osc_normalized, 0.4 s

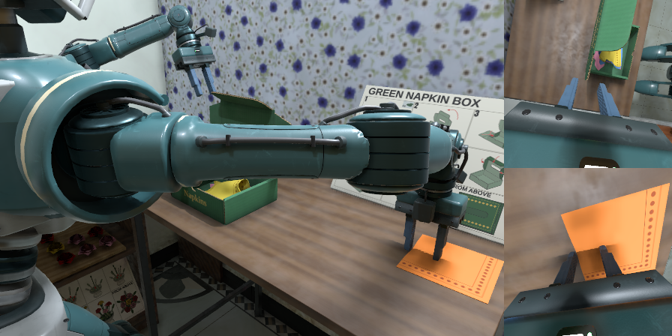R 532 -452 13, -1 -3 -100, 2 -100 3, 43. L 525 181 252, 0 -44 -90, -100 2 -1, 37. Base. Camera -130 -625 421, 67 64 -37, 69 -73 -1

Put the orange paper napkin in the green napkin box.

[0.002, -0.001, -0.001, -0.007, 0.006, -0.009, 0.54, 0.000, 0.000, 0.000, 0.000, 0.000, 0.000, 0.33, 0.000, 0.000, 0.000]
